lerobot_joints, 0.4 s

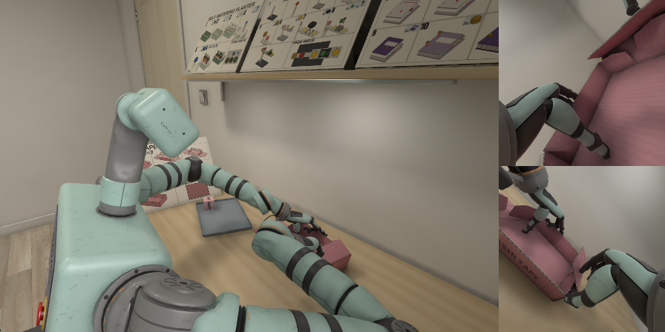R joints 80 53 -64 132 62 -119 128, 535 -94 831, 32 0 -95, 95 -1 32, 29, tips 13 11 105, 13 69 106, 5 37 62. L joints 93 53 -84 94 44 -29 65, 662 34 789, 29 -24 -93, -71 60 -38, 64, tips 14 14 102, 13 -90 103, 5 -37 63. Torso joints 113. Base. Camera 74 -505 1314, 51 79 -32, 84 -55 -2
{"right_j1.pos": 79.9, "right_j2.pos": 52.7, "right_j3.pos": -63.5, "right_j4.pos": 131.5, "right_j5.pos": 61.9, "right_j6.pos": -118.5, "right_j7.pos": 128.2, "right_grip.pos": 36, "right_thumb_x.pos": 12.9, "right_thumb_y.pos": 11.2, "right_thumb_z.pos": 104.6, "right_index_x.pos": 13.2, "right_index_y.pos": 68.6, "right_index_z.pos": 105.7, "right_middle_x.pos": 5.0, "right_middle_y.pos": 36.7, "right_middle_z.pos": 62.5, "left_j1.pos": 93.4, "left_j2.pos": 52.7, "left_j3.pos": -84.0, "left_j4.pos": 93.7, "left_j5.pos": 43.8, "left_j6.pos": -28.6, "left_j7.pos": 65.4, "left_grip.pos": 80, "left_thumb_x.pos": 14.4, "left_thumb_y.pos": 13.7, "left_thumb_z.pos": 102.0, "left_index_x.pos": 13.2, "left_index_y.pos": -90.0, "left_index_z.pos": 103.5, "left_middle_x.pos": 5.0, "left_middle_y.pos": -36.7, "left_middle_z.pos": 62.8, "t1.pos": 112.7, "forward.pos": 0.0, "left.pos": 0.0, "turn_left.pos": 0.0}

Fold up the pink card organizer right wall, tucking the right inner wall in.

{"right_j1.pos": 77.4, "right_j2.pos": 48.4, "right_j3.pos": -68.4, "right_j4.pos": 130.3, "right_j5.pos": 47.5, "right_j6.pos": -123.6, "right_j7.pos": 133.6, "right_grip.pos": 35, "right_thumb_x.pos": 12.9, "right_thumb_y.pos": 11.3, "right_thumb_z.pos": 104.6, "right_index_x.pos": 13.4, "right_index_y.pos": 68.4, "right_index_z.pos": 105.7, "right_middle_x.pos": 5.0, "right_middle_y.pos": 36.9, "right_middle_z.pos": 63.0, "left_j1.pos": 90.3, "left_j2.pos": 52.3, "left_j3.pos": -81.8, "left_j4.pos": 93.4, "left_j5.pos": 39.5, "left_j6.pos": -27.7, "left_j7.pos": 66.2, "left_grip.pos": 86, "left_thumb_x.pos": 14.5, "left_thumb_y.pos": 18.6, "left_thumb_z.pos": 98.9, "left_index_x.pos": 13.2, "left_index_y.pos": -89.1, "left_index_z.pos": 103.5, "left_middle_x.pos": 5.0, "left_middle_y.pos": -36.7, "left_middle_z.pos": 62.7, "t1.pos": 111.9, "forward.pos": 0.0, "left.pos": 0.0, "turn_left.pos": 0.0}
